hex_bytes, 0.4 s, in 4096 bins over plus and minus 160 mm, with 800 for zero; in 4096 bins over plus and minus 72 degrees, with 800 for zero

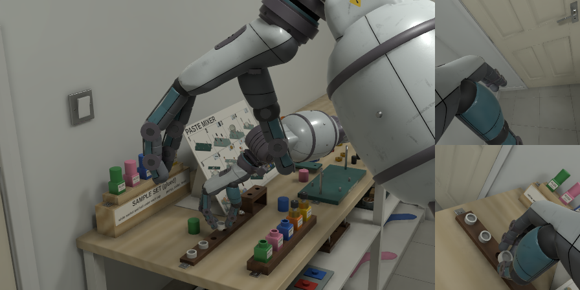R -11 666 1356, -3 100 1, -99 -3 12, 17, tips 21 36 153, 34 73 155, 9 74 154. L 0 216 593, 0 100 0, 100 0 -3, 119, tips 21 14 152, 30 -130 154, 6 -130 154. Base. Camera 733, -1 31 95, 100 3 0

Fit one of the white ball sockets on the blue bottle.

81A3F966680680F625FB07FE8357EE7F27EE7F68027F37F7800800800800800800000800800800800800800800800800800800800
